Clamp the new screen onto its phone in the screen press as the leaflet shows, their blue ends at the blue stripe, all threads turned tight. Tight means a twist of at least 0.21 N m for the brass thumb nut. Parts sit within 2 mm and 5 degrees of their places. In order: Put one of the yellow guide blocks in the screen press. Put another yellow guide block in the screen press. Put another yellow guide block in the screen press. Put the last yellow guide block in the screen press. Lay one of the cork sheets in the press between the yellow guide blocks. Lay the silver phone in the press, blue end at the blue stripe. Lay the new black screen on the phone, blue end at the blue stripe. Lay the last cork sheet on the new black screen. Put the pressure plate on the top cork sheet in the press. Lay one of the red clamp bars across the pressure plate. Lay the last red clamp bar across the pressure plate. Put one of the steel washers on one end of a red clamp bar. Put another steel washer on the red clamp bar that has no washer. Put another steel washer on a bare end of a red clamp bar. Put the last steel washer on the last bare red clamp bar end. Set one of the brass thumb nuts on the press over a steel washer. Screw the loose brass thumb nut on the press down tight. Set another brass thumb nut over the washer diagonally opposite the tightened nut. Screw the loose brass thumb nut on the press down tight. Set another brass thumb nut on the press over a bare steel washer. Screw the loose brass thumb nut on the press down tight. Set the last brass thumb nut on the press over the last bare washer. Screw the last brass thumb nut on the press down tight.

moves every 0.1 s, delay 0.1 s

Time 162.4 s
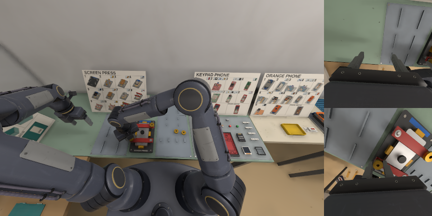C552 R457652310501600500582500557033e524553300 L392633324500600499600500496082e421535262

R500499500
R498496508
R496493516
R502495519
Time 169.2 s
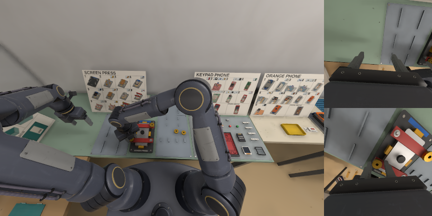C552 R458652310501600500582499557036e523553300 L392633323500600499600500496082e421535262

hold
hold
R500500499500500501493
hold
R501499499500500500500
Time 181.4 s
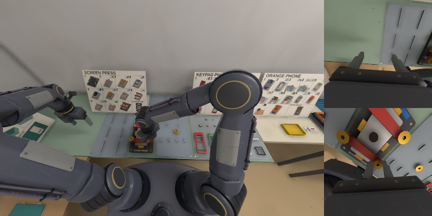C552 R485651309500600499583500555027e542541292 L392633324500600499600500496082e420535262

hold
R501501499500503500500
hold
hold
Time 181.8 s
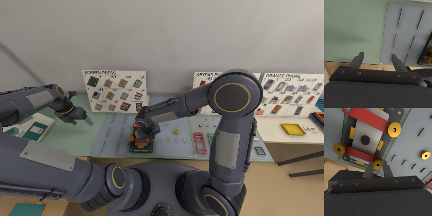C552 R485651309500600499590500544027e542541291 L392633324500600499600500496082e420535262

R501501499500500500510
R501501499500500500509
hold
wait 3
R501499500
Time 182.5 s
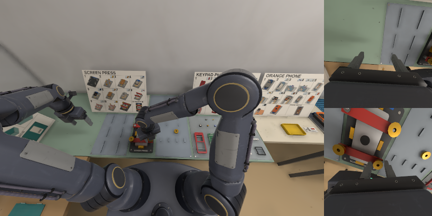C552 R485651309501600499590500544036e542541291 L392633324500600499600500496082e420535262

R499497508
R499496517
R505498519
R512499515
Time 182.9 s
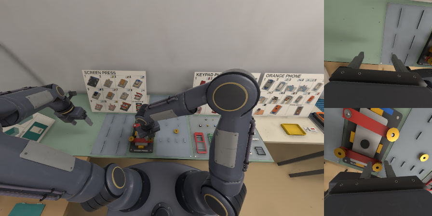C552 R485650312501600499590500544036e542542293 L392633324500600500600500496082e420535262

R520499509
R523500503
R519500493
R516500484500500500500
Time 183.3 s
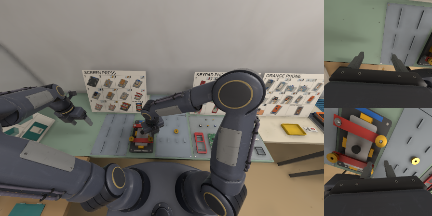C552 R491650317500600499590500544036e546542293 L392633323500600499600500496082e421535261

R511500478
R507500477
R498499480
R489499482
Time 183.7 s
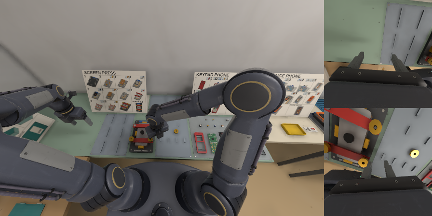C552 R496650310500600500590500544035e549539289 L392633323500600499600500496082e420535262

R481499488e489502503
R479500495e487504507
R481500506
R486500515
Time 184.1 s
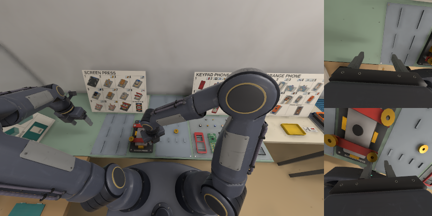C552 R490650305501600499590500544036e545539290 L392633324500600500600500496082e420535262

R491500520
R495500520
R503499518
R512499515
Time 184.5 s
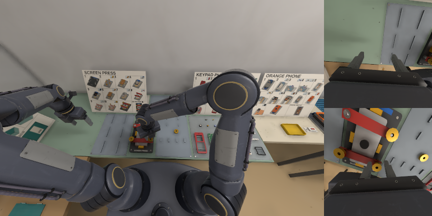C552 R485651312500600499590500544036e542542293 L392633324500600499600500496082e420535262

R520500510
R522500502
R518499493
R516499484
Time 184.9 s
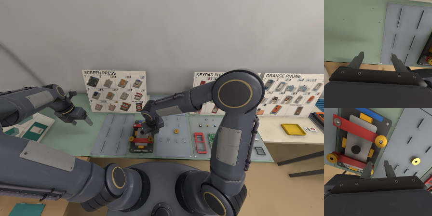C552 R492651317500600500590500543036e548541293 L392633323500600499600500496082e420535262

R512499478
R507499477
R498500479
R489500481
